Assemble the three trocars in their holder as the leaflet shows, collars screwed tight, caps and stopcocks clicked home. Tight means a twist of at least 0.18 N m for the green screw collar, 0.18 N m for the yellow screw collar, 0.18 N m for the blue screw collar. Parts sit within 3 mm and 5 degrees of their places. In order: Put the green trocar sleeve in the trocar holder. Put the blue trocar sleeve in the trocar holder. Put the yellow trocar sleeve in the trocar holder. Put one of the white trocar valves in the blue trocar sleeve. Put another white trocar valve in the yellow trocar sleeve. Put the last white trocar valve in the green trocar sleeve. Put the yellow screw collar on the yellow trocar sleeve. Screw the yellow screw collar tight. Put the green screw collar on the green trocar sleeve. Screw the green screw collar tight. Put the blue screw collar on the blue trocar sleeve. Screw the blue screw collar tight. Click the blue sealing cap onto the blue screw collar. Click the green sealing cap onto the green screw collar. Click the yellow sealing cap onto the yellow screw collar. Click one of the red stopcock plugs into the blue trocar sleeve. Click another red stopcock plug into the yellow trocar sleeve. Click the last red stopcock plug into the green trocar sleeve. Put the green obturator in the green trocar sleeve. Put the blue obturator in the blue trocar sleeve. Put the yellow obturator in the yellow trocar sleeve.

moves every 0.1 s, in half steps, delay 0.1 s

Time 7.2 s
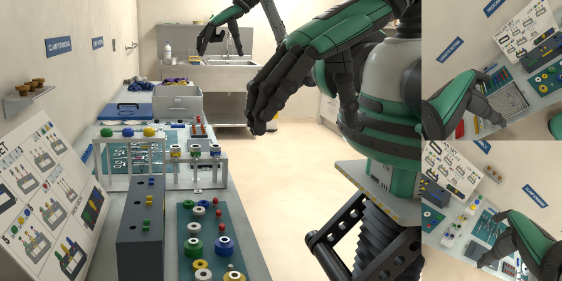C519 R504522517500600500401500488096t515488623i523606624m506606625r490540568l479539562e571538552 L527527349500600500599500512096t515512623i521394624m504394625r487393622l472396602e603520298

R493504491498500500500l500500498e496502500
R491504487e488502497
R488506484496502498500e484502496
R486506482e490498499
R486508480496502500500e488500497
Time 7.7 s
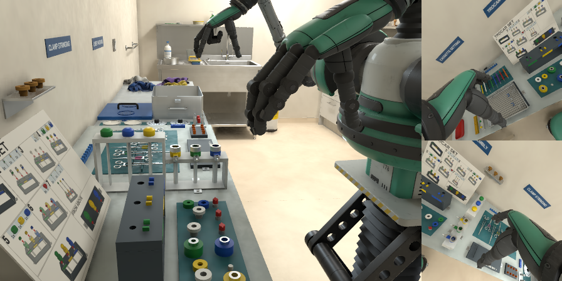C519 R501523514501600498401501488096t515488623i523606624m506606625r490540566l478539560e570538552 L527527349500600500599500512096t515512623i521394624m504394625r487393622l472396602e603520298

R485508476496502500500e486500496
R483510472496502498500e482500496
R482510468496502498500e480496496
R480512465e482494496
R480512465496502500500e479498493
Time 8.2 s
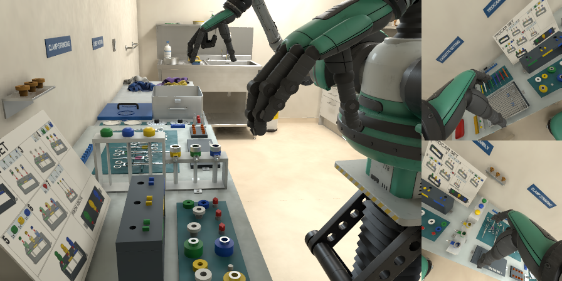C519 R497526507502600495401502490096t515488623i523606624m506606625r490540566l478539560e566537551 L527527349500600500599500512096t515512623i521394624m504394625r487393622l472396602e603520298

R480512463496504498500e477496493 L500498500
R480514461e477492493
R481514459498504498500e477490493
R481514459498506498500e477490493
R481514459e479486493
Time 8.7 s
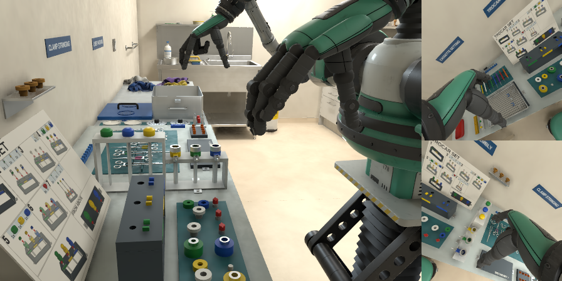C519 R492529497504600493400504493096t515488623i523606624m506606625r490540566l478539560e560535549 L527527349500600500599500512096t515512623i521394624m504394625r487393622l472396602e603520298

R483516460500506500500e484482496
R484518462500506498500e484480496
R484518466500508498500e483478494
R486520468502508498500e486478496
R485522470502510500500e487476494
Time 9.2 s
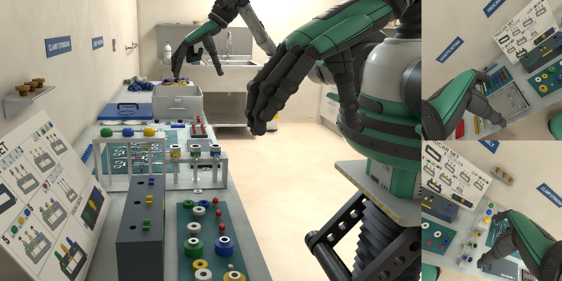C519 R488534488506600493400506499096t515488623i523606624m506606625r490540566l478539560e555531547 L527527349500600500599500512096t515512623i521394624m504394625r487393622l472396602e603520298

R487522474502510500500e489476495
R488522478502510500500e492476497
R490522483504510500500e496470500
R489524489504512500500e496472500
R491524493504514500500e496476500
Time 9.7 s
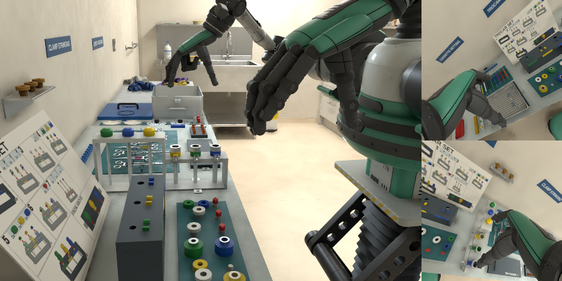C519 R485540482505600496400505508096t515488623i523606624m506606625r490540566l478539560e552525546 L527527349500600500599500512096t515512623i521394624m504394625r487393622l472396602e603520298

R490526497504514500500e500478498 Le502500500
R490524501504514502500e504476498
R491524505504514502500e506476499
R493522509502514502500e506478499
R494522513502514502500e510480501
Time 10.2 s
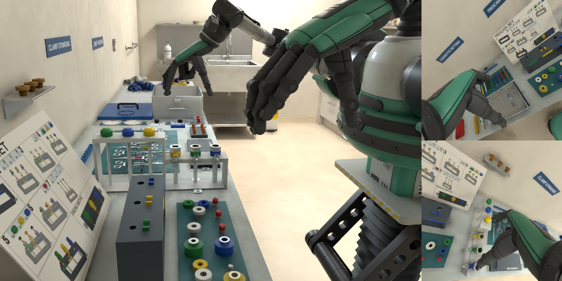C519 R482546482504600498402504521096t515488623i523606624m506606625r490540566l478539560e552518546 L527527349500600500599500512096t515512623i521394624m504394625r487393622l472396602e604519298

R494520515502514500500e506480499
R494518515504514500500e506480501
R496518518502514502500e510480501
R498516520502514502500e510484501
R498514520502512502500e510490503
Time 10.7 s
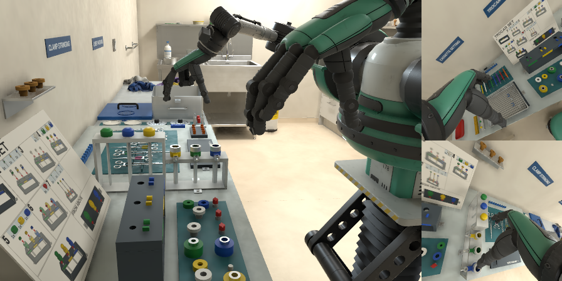C519 R481551486502600499406502533096t515488623i523606624m506606625r490540566l478539560e554513546 L527527349500600500599500512096t515512623i521394624m504394625r487393622l472396602e603520298

R498514518502512502500e508488501
R498512518502510502500e508488501
R498512516502510500500e508490503
R498510514500508500500e504496500
R499508512500508502500e506494501
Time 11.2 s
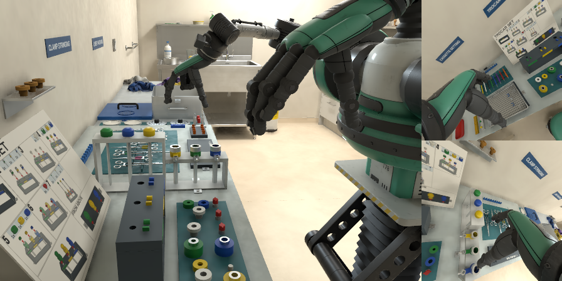C519 R480554491501600500409501542096t515488623i523606624m506606625r490540566l478539560e556511547 L527527349500600500599500512096t515512623i521394624m504394625r487393622l472396602e603520298

R501506510500506502500e508496503
R501504508e506494501
R501502506500502500500
R500500504
hold
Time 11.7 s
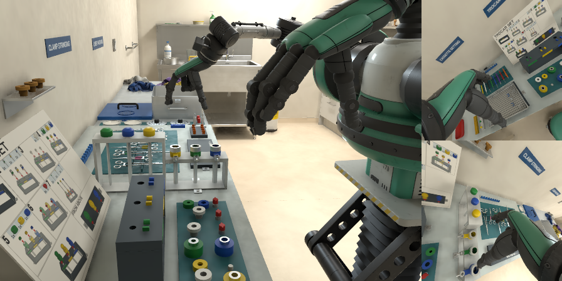C519 R480556493500600500411500545096t515488623i523606624m506606625r490540566l478539560e558509547 L527527349500600500599500512096t515512623i521394624m504394625r487393622l472396602e603520298

hold
R504506500500508500500t500502500i501495501m500498500
R510518503500518500500t500507501i501490501m500493500
R517546508500534500500t500512501i500486501m500488500e482518496
R523572511500546500500t500514501i500488500m500488500e475522493
R525588511500550500500t500511500i500489500m500488500
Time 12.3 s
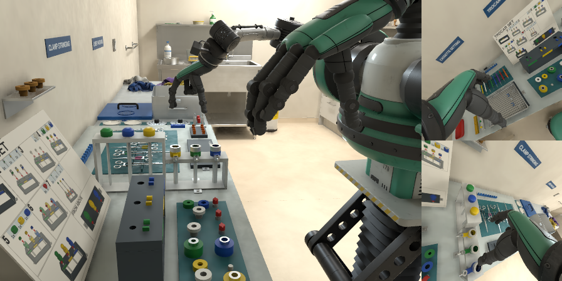C519 R482560494500600500417500556088t515494624i524595626m506600625r490540566l478539560e556511547 L527527349500600500599500512096t515512623i521394624m504394625r487393622l472396602e603520298

R521584509500544502500t500509500i500489500m500488500
R515572506500530500500t500511500i500488500m500488500
R510556503500516500500t500512500i500495500m500488500e483520494
R504530500500506500500t500504500i500496500m501495500
Rt500503500i500498500m501496500
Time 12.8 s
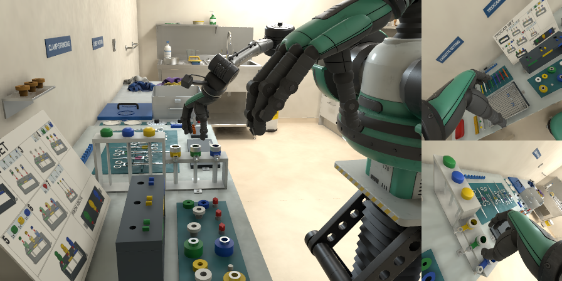C519 R486579496500600500439500579052t515512624i524578626m506580625r490540566l478539560e550515544 L527527349500600500599500512096t515512623i521394624m504394625r487393622l472396602e603520298

R500500500t500499500i500499500m500499500
Rt501512499i499494499m500494499r500501499l500500499
R500502500t500502500i500499500m500499500r500501500l501500500
R500518500t500509499i500495499m500496499r500500499l501500499
R500534502t499497500i501502500m500502500r500500501l501500500
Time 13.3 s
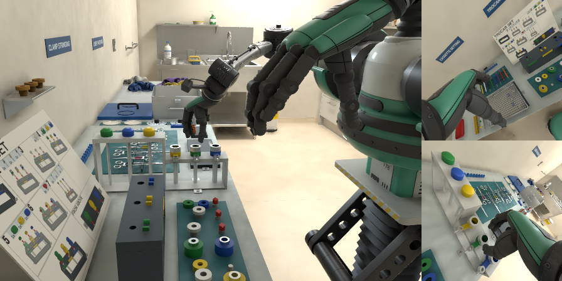C519 R486581496500600500439500580039t516520624i523574625m506574625r490540565l479539559e550516544 L527527349500600500599500512096t515512623i521394624m504394625r487393622l472396602e604520298

R500542502i500502500
R500538500e494518499
R502524500e498514500
Re500512502
hold
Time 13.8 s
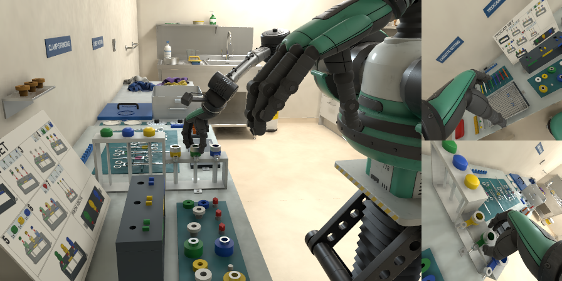C519 R487590496500600500439500580043t515518624i524576625m506576625r490540566l479539559e548519544 L527527349500600500599500512096t515512623i521394624m504394625r487393622l472396602e603520298

R500498500
hold
Rt500503500i500498500m500498500
Rt500505500i500496500m500496500
Ri500496500
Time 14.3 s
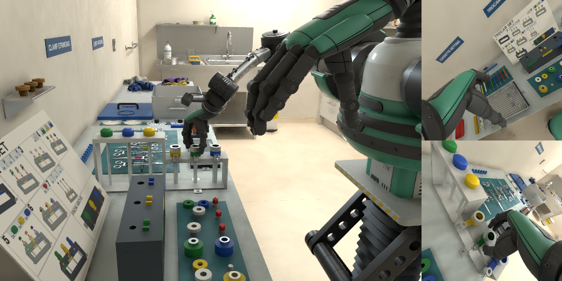C519 R486589496500600500439500580041t515519624i523575625m506575625r490540566l479539559e549519544 L527527349500600500599500512096t515512623i521394624m504394625r487393622l472396602e603520298

Rt500504500i500496500m500496500
Rt500503500i500496500m500496500
Rt500503500i500496500m500496500
Rt500503500i500496500m500496500
Rt500504500i500496500m500496500
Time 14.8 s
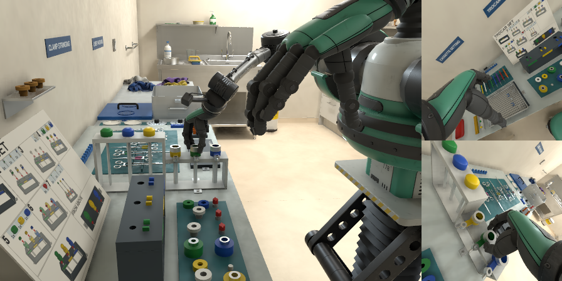C519 R486589496500600500439500580029t515524624i523568625m506569625r490540566l479539559e549519544 L527527349500600500599500512096t515512623i521394624m504394625r487393622l472396602e603520298

Rt500499500i500496500m500496500
Rt500501500i500499500m499500500
Rt501506498i500498499m500499499r500500499l500500499
Rt501513497i499497499m500498499r500500497l500500497
Rt501513497i499496498m500496498
Rt501511498i499494499m500495499r500500497
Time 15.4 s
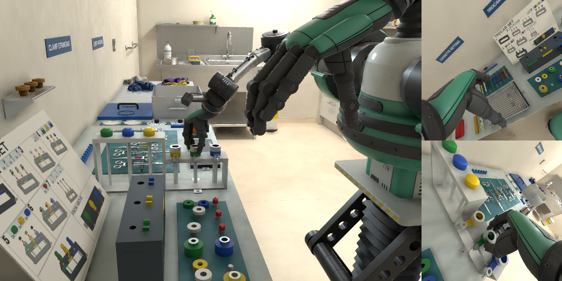C519 R486589496500600500439500580026t515527624i524567625m506567625r490540564l479539558e549519544 L527527349500600500599500512096t515512623i521394624m504394625r487393622l472396602e603520298

R500496500m500494498r500500497l501501497
R500476500
R500452500r500500497
R500428500r500500497l500500498
R500416498
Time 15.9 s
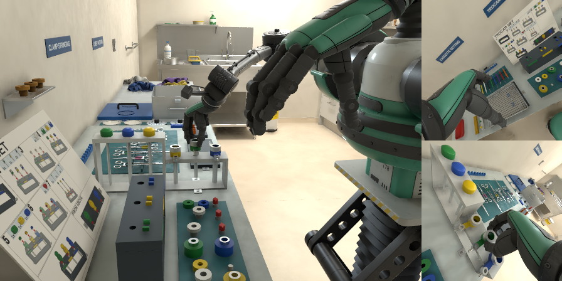C519 R486583496500600500439500580025t515527624i524567625m506566625r490540560l479540554e550519545 L527527349500600500599500512096t515512623i521394624m504394625r487393622l472396602e603520298

R500412498r500501497l500500498
R500414500e506476499
R500424500e504478498
R498436496r499501499l500501499e500476496
R495458471500498500500e480474483
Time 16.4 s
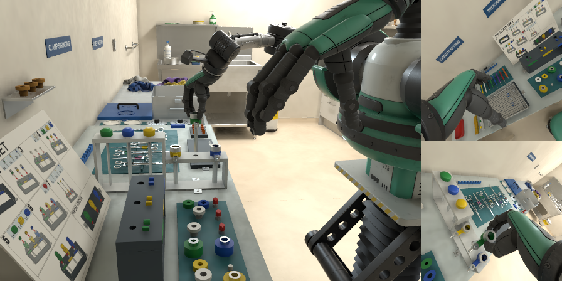C519 R486562496499600499439500580025t515527624i524567625m506566625r491541557l479540552e552514545 L527527349500600500599500512096t515512623i521394624m504394625r487393622l472396602e603520298

R492476445500494502500
R489488424502484504500r500501499l500501500
R490494418501474506500
R490496416501460512500
R492498416500450516500
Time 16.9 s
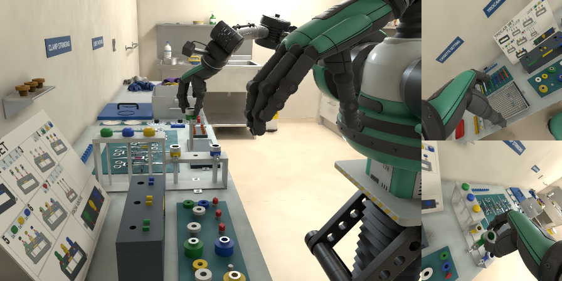C519 R484557480496600500429497571025t515527624i524567625m506566625r490542556l478541551e544508539 L526527349500600500599500512096t515512623i521394624m504394625r487393622l472396602e603520298

R490498412502444518500e484490484
R489498404502442518500e479488477
R487498392502442518500e471486470
R486498381500442518500e466488464
R484498377500440518500e463494457
